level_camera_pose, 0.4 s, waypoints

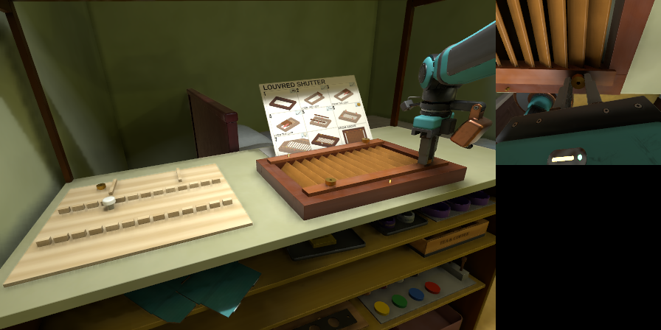R 470 278 670, 0 100 0, 84 0 54, 24. Base. Camera 346, -2 37 93, 100 7 0
R618569417500600500584500554024 B500500500

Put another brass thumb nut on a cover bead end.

R617570417500600500586500551035
